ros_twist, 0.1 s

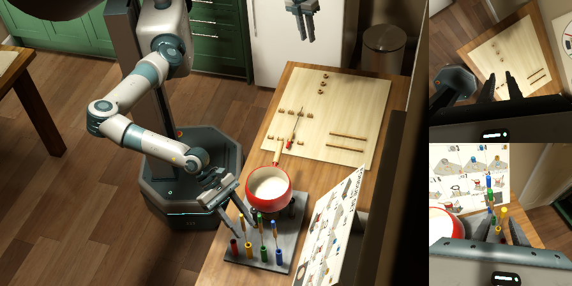R 376 -903 183, 53 -49 -69, -68 -73 0, 48. L 615 -90 270, 15 -13 -98, 75 -63 20, 30. Base. Camera 519 -1809 1588, -14 66 -74, 99 6 -13

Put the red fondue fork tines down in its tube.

right_twist: {linear: {x: -0.022, y: 0.022, z: 0.052}, angular: {x: 0.00, y: 0.00, z: 0.00}}
right_gripper: {position: 0.048}
left_twist: {linear: {x: 0.000, y: 0.000, z: 0.000}, angular: {x: 0.00, y: 0.00, z: 0.00}}
left_gripper: {position: 0.030}
cmd_vel: {linear: {x: 0.000, y: 0.000}, angular: {z: 0.00}}
